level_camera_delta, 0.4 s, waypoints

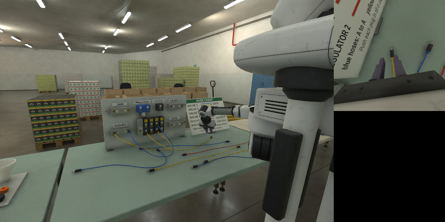R 329 412 1152, 32 83 46, 82 0 -57, 25. Base. Camera 475, 0 21 98, 100 -1 0

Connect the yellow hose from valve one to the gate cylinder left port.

R520549515500508500500
